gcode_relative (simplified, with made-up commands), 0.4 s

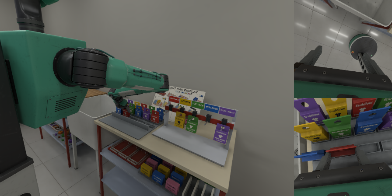R 612 -60 73, 56 -14 -82, -24 -97 0, 61. L 401 503 375, 0 0 -100, 0 -100 0, 110. Base. Camera -276 -592 481, 89 35 -28, 38 -92 6

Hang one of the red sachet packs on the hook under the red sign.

T1 G91 G1 X-3.5 Y-7.5 Z38.3 A0.0 B0.0 C0.0 S59.5
